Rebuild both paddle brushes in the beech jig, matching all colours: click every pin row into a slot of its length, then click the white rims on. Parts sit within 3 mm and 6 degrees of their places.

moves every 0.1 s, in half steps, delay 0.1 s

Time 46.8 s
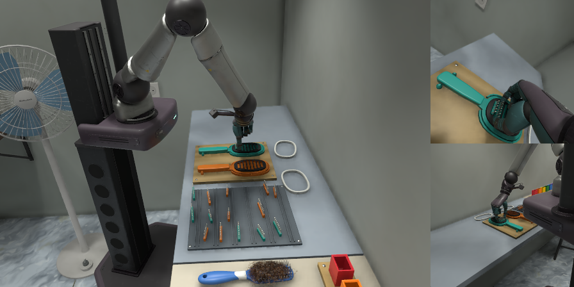C530 R513654514500600500500500600020t515522625i515571625m506543572r490540565l478540558e479529455

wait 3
R498500500
hold
hold
R498502500t500506499i500494500m500500499r500500499l500500499
Rt500511497i501490498m500500497r500501497l500500498
Rt501515496i502486497r500500497
Ri502486497m500500497r500500497l501501498
R498506500t501515497i502486497m500500497r500500497l501501498
R498514500m500500497l501501498
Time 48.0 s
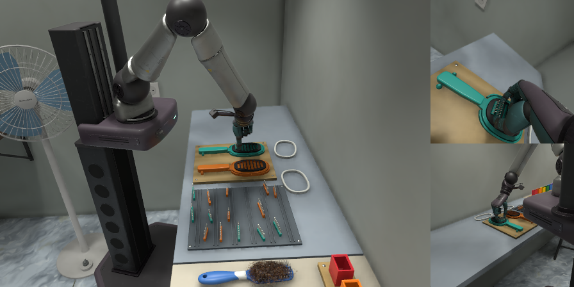C530 R513655514500600500500500600018t515524624i515570625m506543569r490540562l478540556e479530455

R498516500m500500497r500501497l500501498
hold
R498512498m500500497r500501497l500500498
Rt501512498i501489498m500501498l500501498
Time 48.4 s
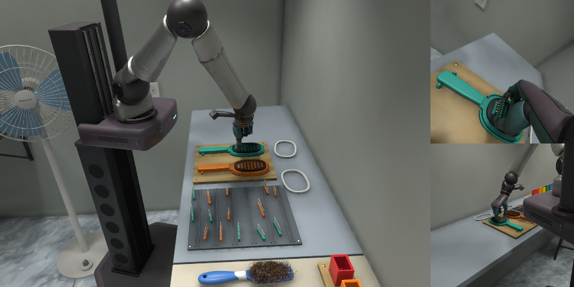C530 R513655514500600500500500600018t515523624i515570625m507543565r490541558l478541553e480531454

Rt501507499i500493499m500501499r500501499l500500499
Ri501493499m500501502r500500501l501499501
Rt501505499i501494499m500500502l500499501
R498506498t500502500i500498500m500499500r500499500
R498500500t500499500i500501500m500500498r500500499l500501499
R498498500t500497500i500503500
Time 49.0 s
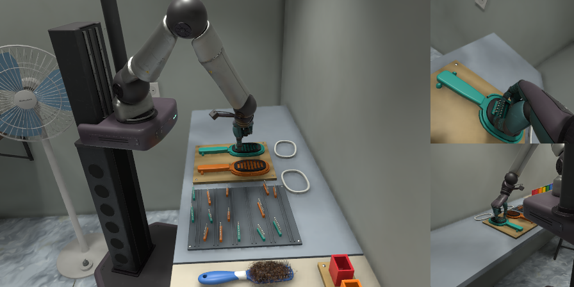C530 R513655514500600500500500600019t515523624i515571625m507544565r490541558l478541553e480531454

R498492500t500499500i500501500m500500499
R498476498t500497500i500502500
R497456492t500493500i500507500m500499503r500500502l500500501
R503446462500498500500m500500506r500500504l500498504
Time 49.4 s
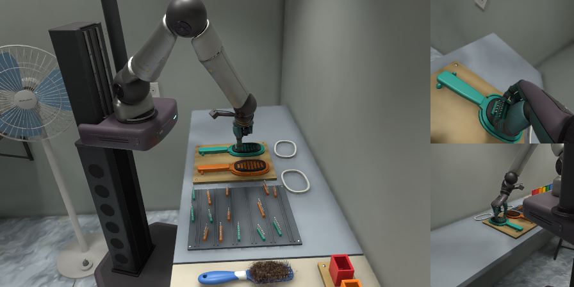C530 R513654514500600500500500600022t514521624i515573625m507544564r490541557l478542552e479530455

R509448431500496500500m500499507r500499503l500499503
R517464399500494500500m500500506r500499506l501498505
R521480382500494500500t501499500m500500505l501499504
R521494372500494500500r500500504e480510467
